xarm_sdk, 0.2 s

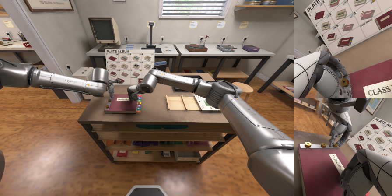R 636 110 43, 1 18 -98, 77 63 12, 0, tips 22 48 87, 18 54 135, 7 47 80, -11 44 72. L 695 261 54, -1 2 -100, -96 -28 0, 37, tips 14 -23 134, 25 -75 135, 6 -78 135, -12 -46 66. Base. Head 0 42. Camera 137 0 517, 74 0 -67, 0 -100 0
right.set_servo_cartesian([636.1, 110.4, 43.2, 172.9, -7.9, 130.4])
right.set_gripper_position(0)
right.move_thumb(22.4, 47.5, 87.0)
right.move_index(18.1, 54.4, 135.3)
right.move_middle(6.8, 47.0, 80.4)
right.move_ring(-10.7, 43.6, 71.6)
left.set_servo_cartesian([694.7, 260.7, 53.9, 179.8, 1.1, -73.6])
left.set_gripper_position(303)
left.move_thumb(14.1, -23.4, 134.4)
left.move_index(25.4, -75.5, 134.9)
left.move_middle(6.2, -77.7, 134.8)
left.move_ring(-11.5, -45.7, 65.8)
base.move(0.0, 0.0, 0.0)
head.move(0.0, 41.9)

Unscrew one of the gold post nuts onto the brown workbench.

right.set_servo_cartesian([636.9, 110.2, 34.4, 173.5, -7.8, 130.2])
right.move_thumb(22.1, 47.5, 87.4)
right.move_index(15.5, 66.9, 137.5)
right.move_middle(6.3, 46.8, 79.8)
right.move_ring(-10.7, 43.5, 71.6)
left.set_servo_cartesian([695.2, 262.0, 53.9, 179.7, 0.0, -102.7])
left.set_gripper_position(290)
left.move_thumb(14.3, -24.1, 134.4)
left.move_index(25.4, -76.6, 134.8)
left.move_middle(7.2, -76.3, 135.8)
left.move_ring(-10.5, -44.9, 69.4)
base.move(-0.1, 0.1, 0.0)
head.move(0.2, 42.0)
